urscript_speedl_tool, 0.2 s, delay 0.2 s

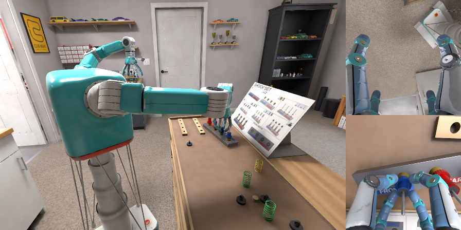R 252 401 775, 0 100 0, 61 0 79, 29, tips 0 -21 123, 21 0 123, 0 22 123, -22 0 123. L -292 148 1152, -1 100 -1, 61 0 -79, 126, tips 0 73 123, 73 0 123, 0 -73 123, -73 0 123. Base. Camera 1327, -1 37 93, 100 4 0

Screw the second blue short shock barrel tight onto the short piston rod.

speedl(in_tool([0.000, -0.005, 0.002, 0.00, 0.00, 0.28]), a=5) # right
rq_move(222) # right
set_thumb([0.000, 0.002, 0.001]) # right
set_index([-0.016, 0.000, 0.001]) # right
set_middle([0.000, -0.012, 0.001]) # right
set_ring([0.012, 0.000, 0.001]) # right
speedl(in_tool([0.000, 0.000, 0.000, 0.00, 0.00, 0.00]), a=5) # left
rq_move(0) # left
set_thumb([0.000, 0.000, 0.000]) # left
set_index([0.000, 0.000, 0.000]) # left
set_middle([0.000, 0.000, 0.000]) # left
set_ring([0.000, 0.000, 0.000]) # left
set_base([0.000, 0.000, 0.00])
